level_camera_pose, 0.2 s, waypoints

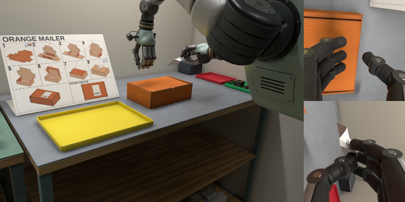R 177 189 1224, -62 25 74, -16 -97 19, 0, tips 0 -5 144, 23 3 145, 0 8 147, -23 1 144. L -37 207 1073, -11 99 9, -65 -14 75, 24, tips 0 22 145, 23 -21 147, 0 -20 147, -23 -20 147. Base. Camera 367, 2 33 94, 100 -5 0
R544547556438525574484403519000t500500500i500500500m500500500r500500500 L491552518489599509435486575024t500500500i500500500m500500500r500500500 B500500500

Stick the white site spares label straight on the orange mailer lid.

R537547545438525574484403519000t500506497m500490496 L491552518489599509435486575023t500500501r500500499
